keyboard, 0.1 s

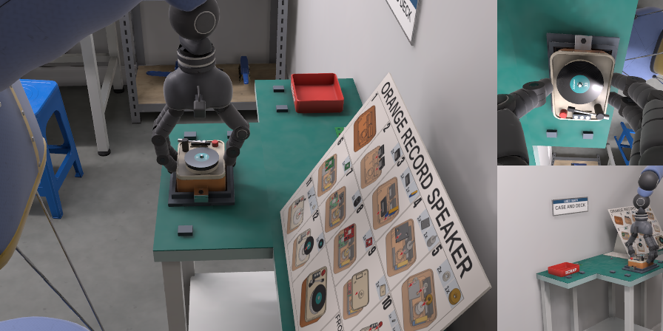R -80 650 916, 0 100 0, -100 0 -4, 77, tips 0 -49 176, 15 51 178, -15 51 178. Camera 1505, 0 59 81, 100 0 0

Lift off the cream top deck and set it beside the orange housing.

> r2 x15
